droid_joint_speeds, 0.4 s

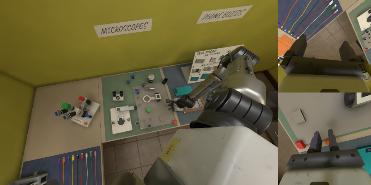R joints -5 75 -79 116 -25 -27 66, 119 -352 832, 29 27 -92, 68 -74 0, 22. L joints 62 85 -74 136 80 -83 51, 325 375 1142, 0 0 -100, 0 -100 0, 94. Torso joints 523. Base. Head -50 69. Camera 196 -43 1646, 23 -28 -93, -77 -64 0

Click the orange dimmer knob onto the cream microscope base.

[-0.45, 0.06, 0.31, -0.30, -1.04, 0.37, 0.68, 0.76, 0.00, 0.00, 0.00, 0.00, 0.00, 0.00, 0.00, 0.00, 0.000, 0.000, 0.000, 0.000, 0.00, 0.00]
